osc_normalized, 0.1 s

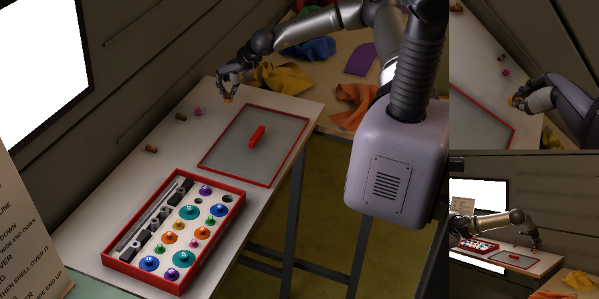R 559 -329 62, 0 0 -100, 100 -3 0, 5, tips 13 28 105, 20 44 105, 6 47 106, -8 35 51. Base. Camera -40 882 914, 35 -71 -61, -89 -45 0

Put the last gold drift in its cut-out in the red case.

[-0.064, 0.129, 0.012, -0.003, 0.005, 0.058, 1.00, 0.001, 0.006, -0.005, 0.000, 0.000, 0.000, 0.000, 0.000, 0.000, 0.000, 0.000, 0.000, 0.000, 0.000, 0.000]
